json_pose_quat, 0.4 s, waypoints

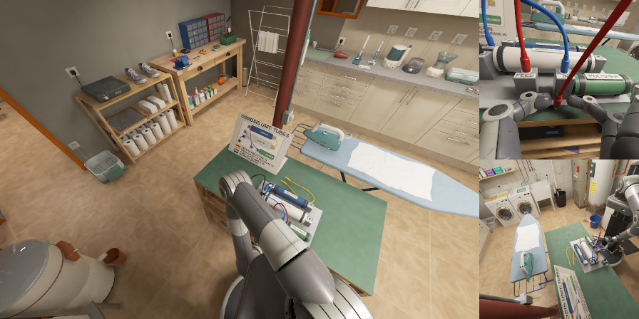R 397 94 31, 86 -39 -32, -38 -92 7, 24, tips 0 -25 158, 30 124 157, 0 23 160, -30 125 157. Base. Camera 13 182 996, 61 21 -76, 33 -95 0
{"arm": {"position": [0.397, 0.094, 0.031], "rotation": [0.142, 0.802, -0.140, 0.564], "gripper": 0.024, "thumb": [0.000, -0.025, 0.158], "index": [0.030, 0.124, 0.157], "middle": [0.000, 0.023, 0.160], "ring": [-0.030, 0.125, 0.157]}, "base": [0.000, 0.000, 0.000]}

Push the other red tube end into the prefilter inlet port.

{"arm": {"gripper": 0.012, "thumb": [0.000, -0.019, 0.158], "middle": [0.000, 0.015, 0.160]}}
